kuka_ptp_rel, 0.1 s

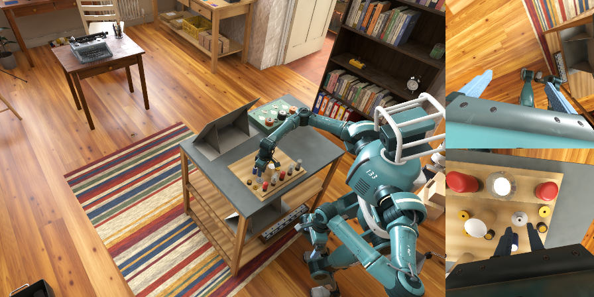R joints 80 40 -87 89 -97 86 82, 509 -198 75, 0 1 -100, 55 83 0, 30. L joints 111 67 -101 123 -78 93 -124, 367 271 207, 0 0 -100, 0 -100 0, 110. Torso joints 353. Base. Camera 770 847 1282, -3 -71 -70, -100 -1 5

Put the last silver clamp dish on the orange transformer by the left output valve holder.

R: PTP_REL {A1 -0.91, A2 -0.19, A3 -0.32, A4 -0.52, A5 -0.65, A6 -0.97, A7 -0.21}
